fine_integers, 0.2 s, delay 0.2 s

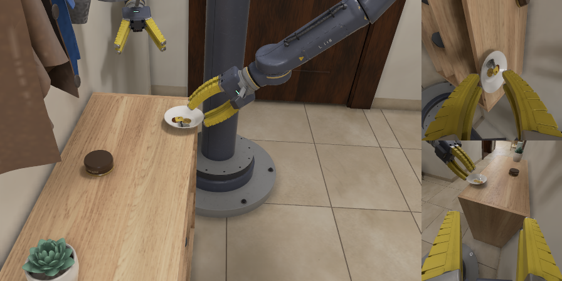R 304 -183 91, 75 48 -46, 54 -84 -1, 110. L 492 87 41, 24 -73 -64, 20 -61 77, 45. Camera 1368 413 653, -76 -25 -60, -34 94 4
30374,-18262,9068,-23555,-6741,-14348,11012,49215,8748,4099,22464,3588,1644,4470

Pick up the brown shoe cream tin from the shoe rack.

30364,-18268,9070,-23551,-6743,-14348,11014,51089,2993,4108,22476,3586,1644,4400
